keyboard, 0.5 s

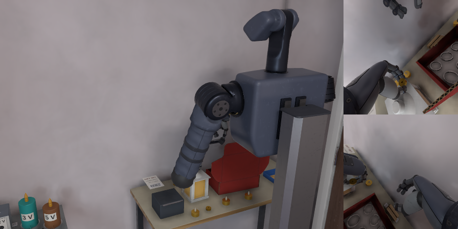R 259 681 1632, 0 100 0, -72 0 70, 29, tips 15 25 125, 24 69 126, 6 69 125, -10 40 66, -21 39 60. L 139 801 1521, 0 100 0, 19 0 -98, 16, tips 15 -32 124, 24 -64 125, 6 -63 125, -10 -43 56, -22 -42 51. Camera 1721, 0 33 95, 100 0 0

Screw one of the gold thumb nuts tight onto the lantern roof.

R> x1 L> f4 x15 thumb 0 -5 -2 index -1 2 -1 middle -1 3 -1
